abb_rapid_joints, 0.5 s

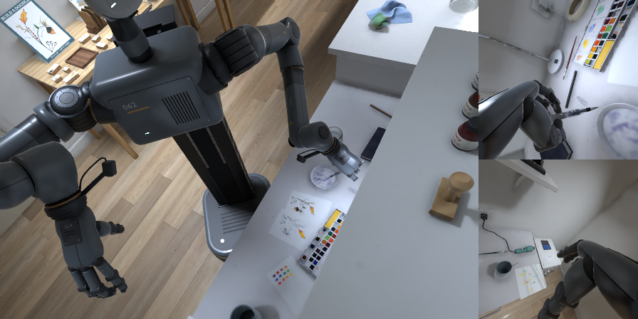R joints 76 69 -42 116 -107 94 -121, 494 -107 1258, 0 0 -100, 100 0 0, 96, tips 17 -13 122, 29 106 123, 6 107 125, -18 107 121. L joints -54 42 -4 124 -14 -59 51, 220 493 842, -29 34 -89, -88 -47 10, 1, tips 17 -33 108, 25 -57 109, 6 -44 69, -13 -41 62. Torso joints 755. Base. Camera 710 230 1796, -56 -9 -82, 17 96 -22
T_ROB_R: MoveAbsJ [75.6,69.4,-41.7,115.9,-106.5,94.0,-120.8], vmax, fine, tool0;
T_ROB_R: g_MoveTo 96.0;
T_ROB_R: Set_thumb [16.8,-12.7,121.9];
T_ROB_R: Set_index [29.1,106.0,123.5];
T_ROB_R: Set_middle [5.6,107.0,124.6];
T_ROB_R: Set_ring [-18.0,106.8,121.1];
T_ROB_L: MoveAbsJ [-53.5,42.1,-3.7,123.8,-14.1,-59.0,50.8], vmax, fine, tool0;
T_ROB_L: g_MoveTo 1.3;
T_ROB_L: Set_thumb [17.1,-32.8,107.7];
T_ROB_L: Set_index [24.9,-57.5,108.9];
T_ROB_L: Set_middle [5.6,-43.7,69.4];
T_ROB_L: Set_ring [-13.3,-41.2,61.7];
Set_torso [755.3];
Set_base [0.0,0.0,0.0];

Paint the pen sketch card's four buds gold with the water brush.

T_ROB_R: MoveAbsJ [75.5,69.5,-41.7,116.0,-106.6,93.9,-120.7], vmax, fine, tool0;
T_ROB_L: MoveAbsJ [-53.4,45.5,-6.4,119.8,-25.3,-41.1,48.6], vmax, fine, tool0;
T_ROB_L: g_MoveTo 0.3;
T_ROB_L: Set_thumb [17.5,-35.1,106.9];
T_ROB_L: Set_index [25.0,-55.4,108.0];
T_ROB_L: Set_middle [5.6,-43.7,70.1];
T_ROB_L: Set_ring [-13.2,-41.3,61.9];
Set_torso [756.4];
Set_base [-0.1,0.0,0.0];
